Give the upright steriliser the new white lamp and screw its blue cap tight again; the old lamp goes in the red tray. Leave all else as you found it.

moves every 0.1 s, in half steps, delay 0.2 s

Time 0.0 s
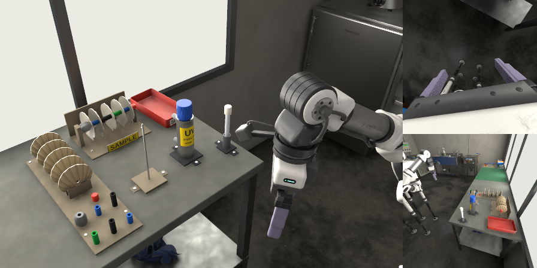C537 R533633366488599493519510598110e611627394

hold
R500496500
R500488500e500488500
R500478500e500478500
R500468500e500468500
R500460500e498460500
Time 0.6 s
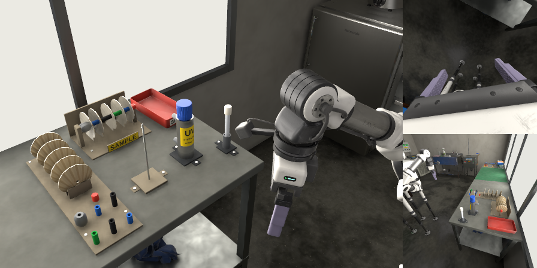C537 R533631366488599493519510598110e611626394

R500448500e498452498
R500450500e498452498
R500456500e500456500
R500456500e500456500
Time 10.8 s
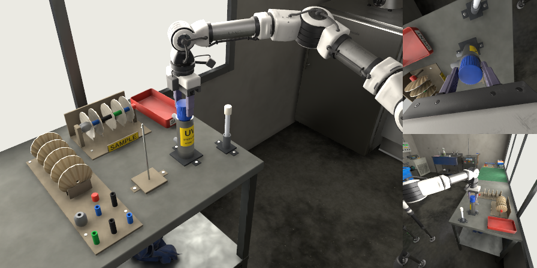C537 R486656484500600500559500419046e576597498

R498500502500500500490
R498500502500500500490
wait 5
R498500502500456500500
R498500502500410500500
R498500502500390502500
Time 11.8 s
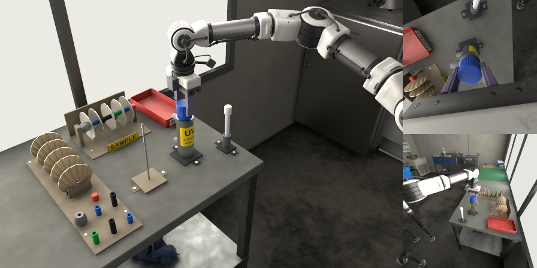C537 R486656484500600500561500421045e576597498

R498498502500388502500
R498498502500388502500
R498498502500388502500
R498498502500388504500
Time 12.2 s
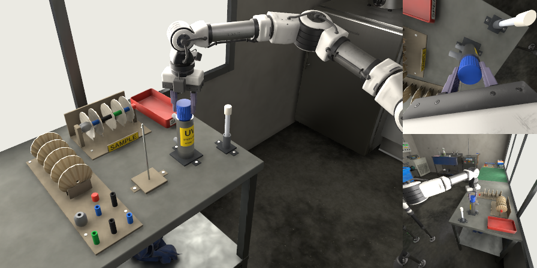C537 R486656484501600500597499477045e576599499

R498498502500388504500
R498498502500390504500
R498498502498390504500
R498498502498390504500
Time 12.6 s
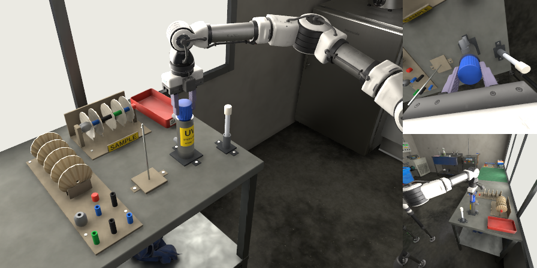C537 R486656484501600500578499563045e575601499

R498498502498390504500
R498498502498390504500
R498498502498390504500
R498498502498390504500
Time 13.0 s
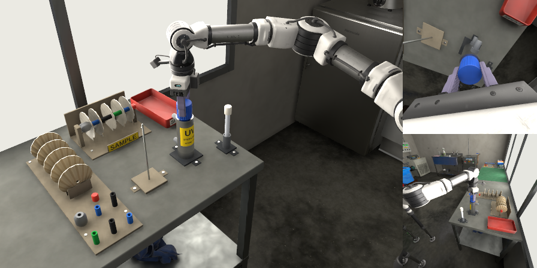C537 R486656484501600501508499600045e575603499

R498498502498390502500
R498498502498390502500
R498498502498390502500
R500498502498390502500
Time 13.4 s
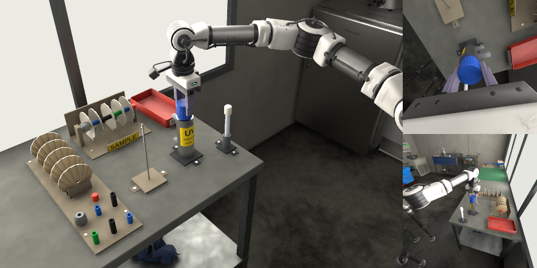C537 R486656484500600501434499575045e575605500

R500498502498390502500
R500498502498390500500
R498498502498390500500
R498498502498390502500
